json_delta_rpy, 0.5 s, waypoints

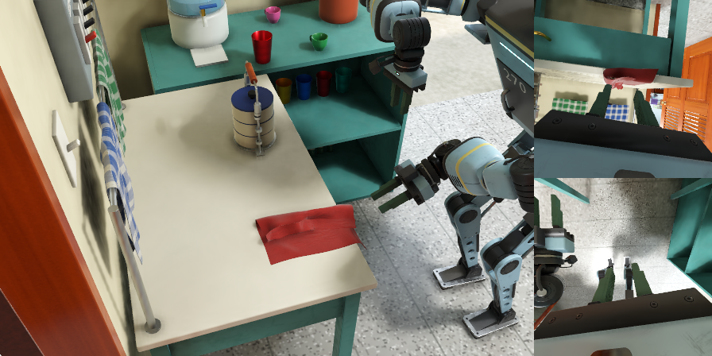R 434 -79 310, -1 0 -100, 18 -98 0, 30. L 558 105 168, 89 0 -46, 4 100 9, 40. Base. Camera 1065 923 1145, -18 -70 -69, -96 28 -3

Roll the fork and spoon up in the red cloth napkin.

{"right": {"position": {"x": 0.0, "y": 0.0, "z": 0.1}}, "left": {"position": {"x": 6.2, "y": -14.2, "z": -14.8}, "rotation": {"roll": 31.3, "pitch": -6.9, "yaw": -14.9}}, "base": {"forward": 0.2, "left": 0.0, "turn_left": 0.0}}
